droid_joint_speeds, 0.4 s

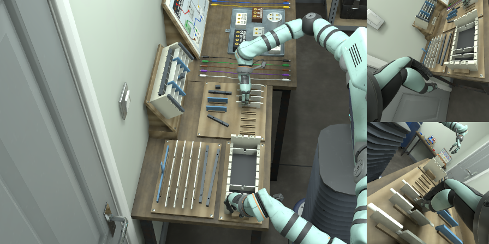R joints 53 76 -53 93 150 -70 -62, 482 -261 30, 1 20 -98, 1 98 20, 0, tips 13 36 104, 17 44 105, 5 45 105. L joints 29 92 -5 111 124 -74 10, 478 346 189, 0 0 -100, -77 64 0, 18, tips 13 -24 105, 18 -54 105, 4 -55 105. Torso joints 182. Base. Camera 462 1104 1523, 13 -63 -76, -99 -14 -6

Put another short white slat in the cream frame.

[0.17, 0.15, -0.02, 0.12, 0.12, -0.06, 0.16, 1.00, -0.002, 0.000, 0.003, 0.000, 0.000, 0.000, 0.001, -0.002, 0.000, 0.00, -0.01, -0.01, 0.00, -0.01, 0.00, 0.00, 0.78, 0.000, 0.000, 0.000, 0.000, 0.000, 0.000, 0.000, 0.000, 0.000, 0.002, 0.000, 0.000, 0.000]
